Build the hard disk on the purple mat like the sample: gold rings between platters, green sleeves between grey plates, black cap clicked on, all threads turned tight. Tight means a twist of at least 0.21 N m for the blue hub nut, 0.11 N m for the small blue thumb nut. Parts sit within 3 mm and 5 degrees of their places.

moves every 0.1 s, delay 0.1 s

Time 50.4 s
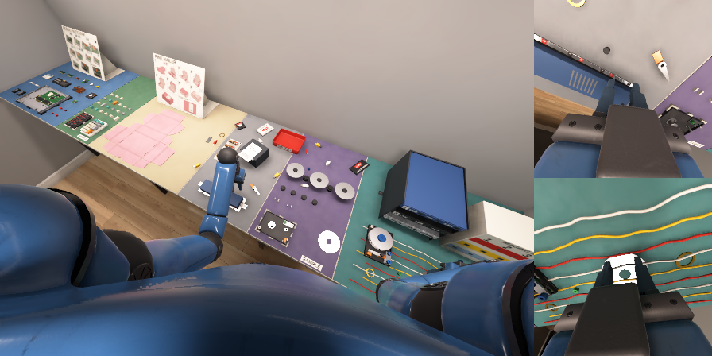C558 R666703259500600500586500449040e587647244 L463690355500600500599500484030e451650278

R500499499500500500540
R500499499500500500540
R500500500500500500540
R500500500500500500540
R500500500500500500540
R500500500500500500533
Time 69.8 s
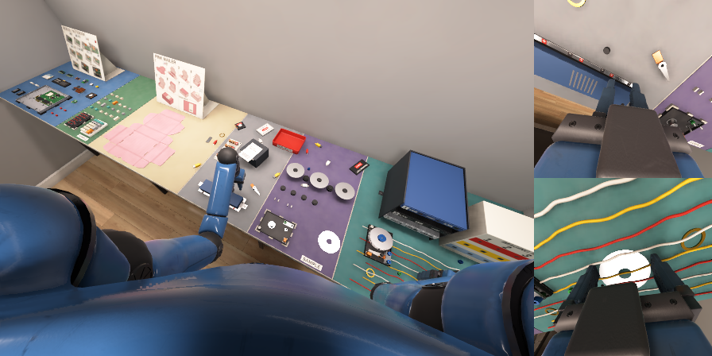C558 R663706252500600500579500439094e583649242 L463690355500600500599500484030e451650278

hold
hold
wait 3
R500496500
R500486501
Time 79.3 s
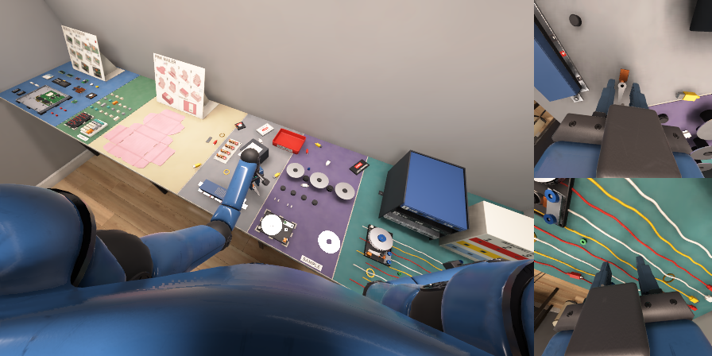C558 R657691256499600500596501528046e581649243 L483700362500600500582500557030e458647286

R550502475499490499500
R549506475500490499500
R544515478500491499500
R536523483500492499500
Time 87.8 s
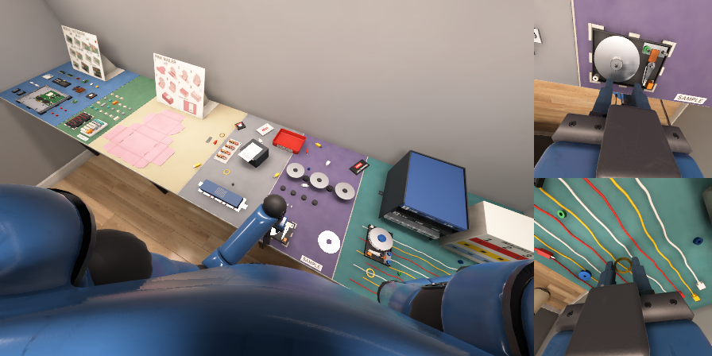C558 R663691255500600500587500550031e586648243 L503690305501600500589499454043e447653252

R452501527 L449500493500500501537
R452501527 L449500493
R451500525 L449500494
R451500524500499500500 L449501494
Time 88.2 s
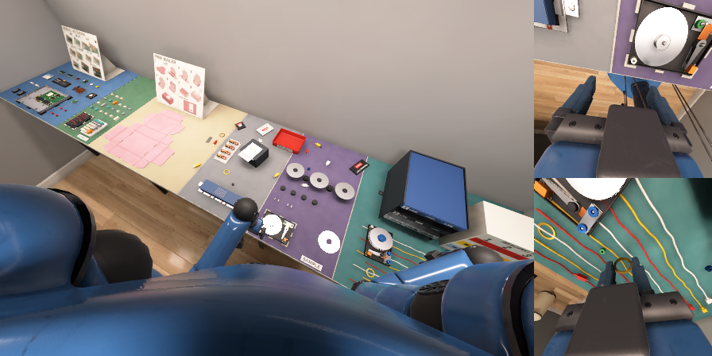C558 R639691269500600500587500550031e565653242 L478690302501600500589499454094e437651234

R450500524 L449501493
R450501523 L451500494
R450501523 L460500495
R450501522 L471501497
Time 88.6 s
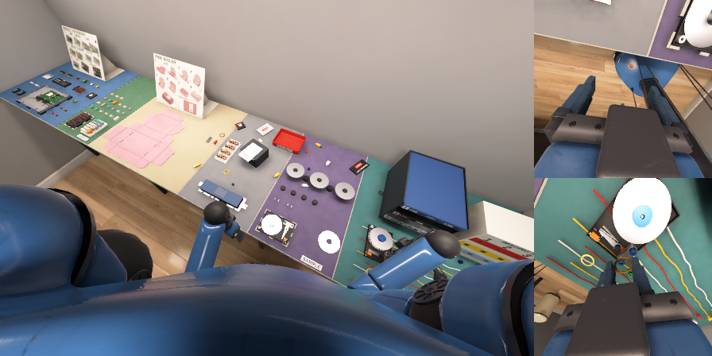C558 R617691279501600499586500551031e552653236 L456690299501600500589499454094e443648222

R450500521501499501500 L485501499
R450500521 L495500500
R449501520
R448501520
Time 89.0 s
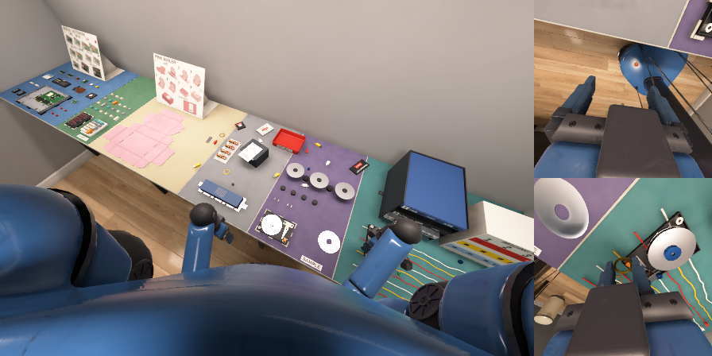C558 R598691287500600500586500551031e547653229 L451690298500600500589500454094e445647220

R448500519
R448500518
R448501517500499501500
R447501517
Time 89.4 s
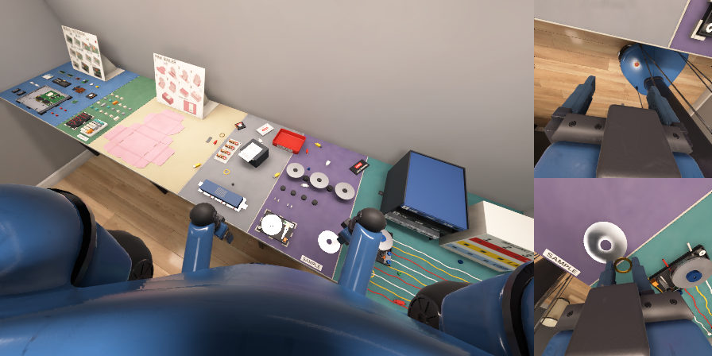C558 R573691296501600500586500552031e550652222 L451690298500600500589500454094e445647220

R447500516
R447500515
R446500515
R446500514
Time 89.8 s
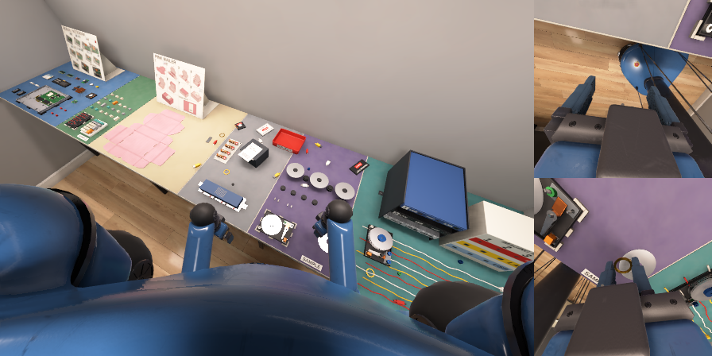C558 R553691302501600500585500552031e555652225 L451690298500600500589500454094e445647220

R446500514500499501500
R445501514
R445501513
R446503513
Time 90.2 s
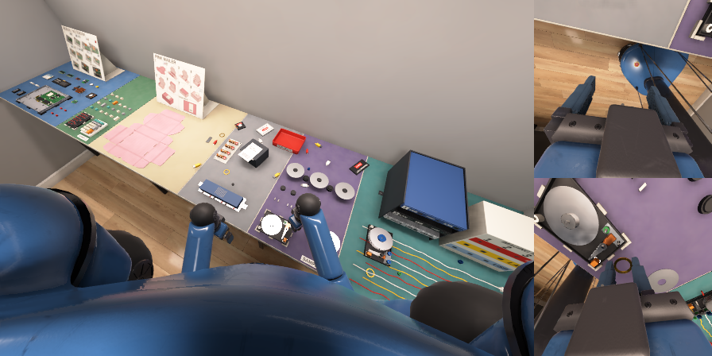C558 R526691308501600500585500553031e554653238 L451690298500600500589500454094e445647220

R450509512
R456515511
R472518507
R487516504
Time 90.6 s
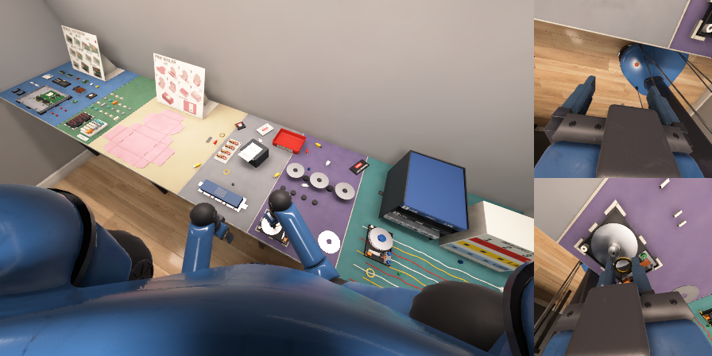C558 R508695312501600499585500553031e549653246 L451690298500600500589500454094e445647220

R496510502
hold
hold
hold
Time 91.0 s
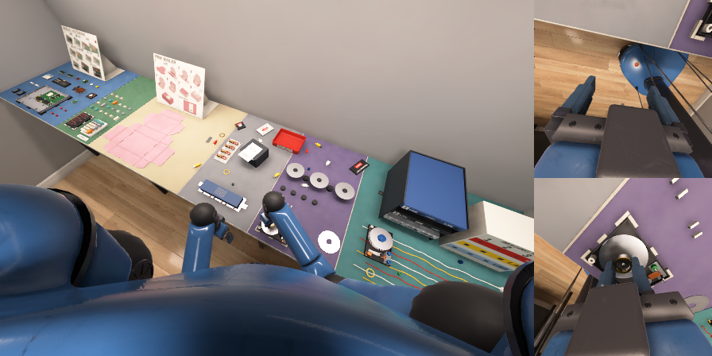C558 R505699313500600500585500553031e548653247 L450690298500600500589500454094e445647220

hold
hold
hold
R500500500
R500502501501499500500
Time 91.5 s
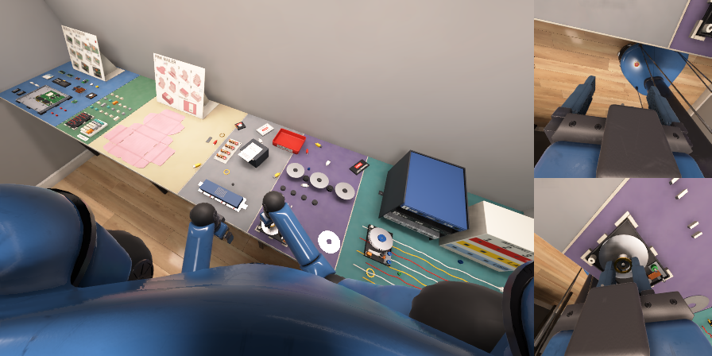C558 R505699313500600500585500553031e548653247 L451690298500600500589500454094e445647220

R500505501
R500508500500500500500
R500509500
R500509500
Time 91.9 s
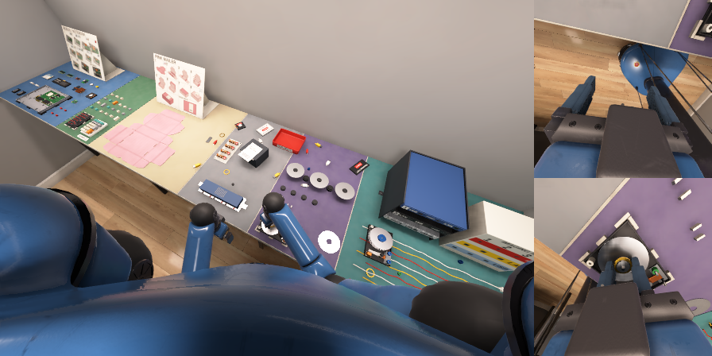C558 R505702313500600500584500554031e548653247 L451690298500600500589500454094e445647220

R500505500
hold
R500500500
hold
R500500500500500500510
R500500500500500500506
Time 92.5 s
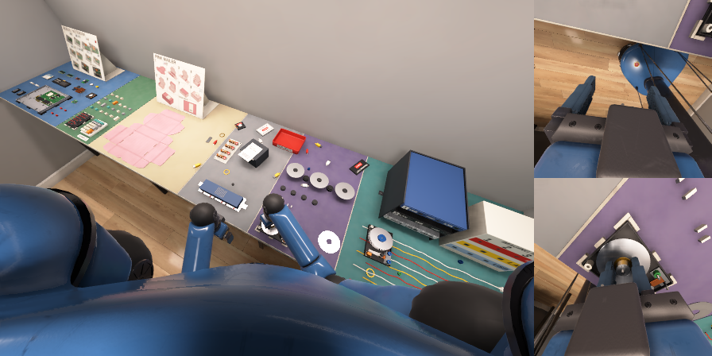C558 R505704313500600500584500553031e548653247 L451690298500600500589500454094e445647220

hold
hold
R500498500
R500492500
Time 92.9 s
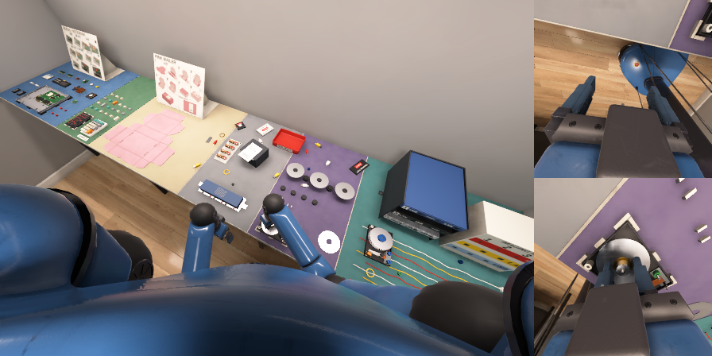C558 R505704313500600500584500553037e548653247 L451690298500600500589500454094e445647220

R500484500
R501480500
R505479499
R521480496500501500500
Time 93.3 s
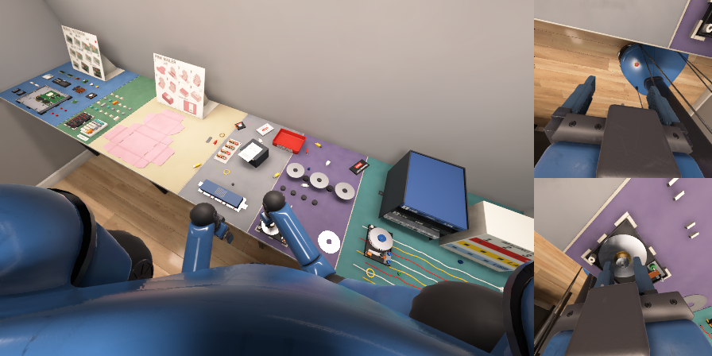C558 R505697313500600500584500553037e548653247 L451690298500600500589500454094e445647220

R538483494500502500488
R549490492500502500500
R553496491500502499500
R554499490500503499500
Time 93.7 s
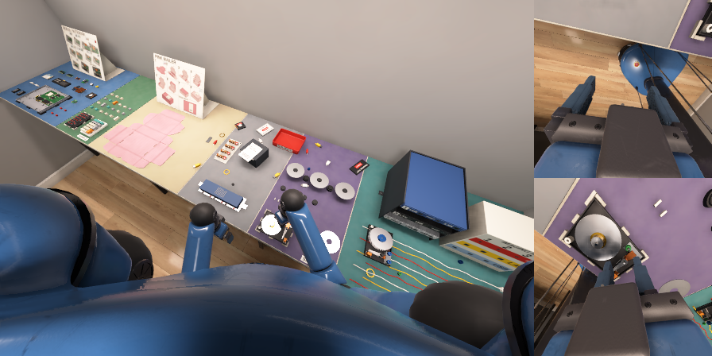C558 R522691311499600501586500551037e553653241 L451690298500600500589500454094e445647220

R554500490500503499500
R554501490500503499500
R554501489
R553500486500502499500
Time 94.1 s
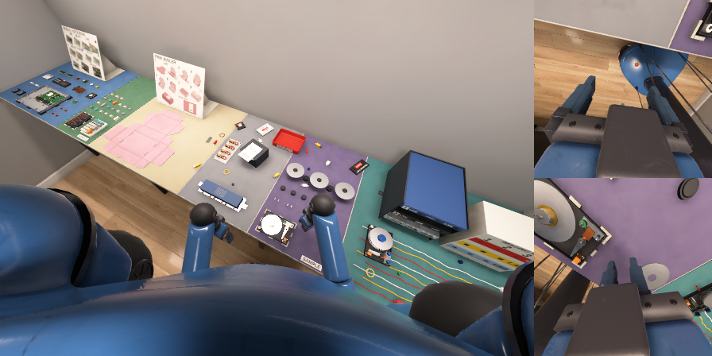C558 R546691306499600500588500548025e555653230 L451690298500600500589500454094e445647220

R553500484500503499500
R553500483500503499500
R553501482500502499500
R552501481500502499500
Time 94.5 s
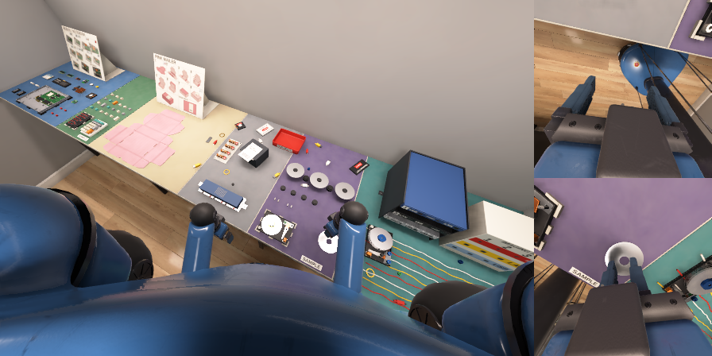C558 R571691298499600501590501544025e550652223 L451690298500600500589500454094e445647220

R551500479499503499500
R550500477499503499500
R550501476500503499500
R550501475
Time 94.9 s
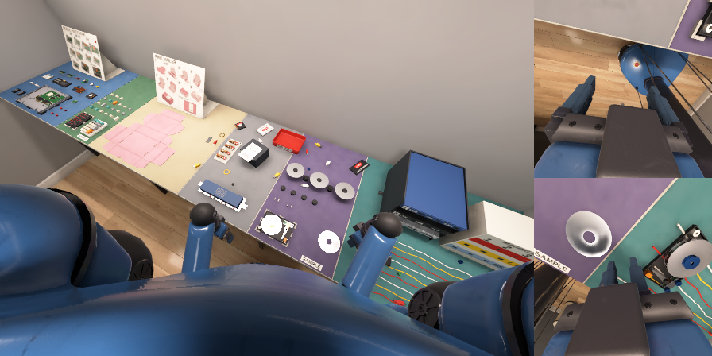C558 R593691288499600501591501540025e546652227 L451690298500600500589500454094e445647220

R549500473499502499500
R548500471499503499500
R548500471500503499500
R547502470499502499500
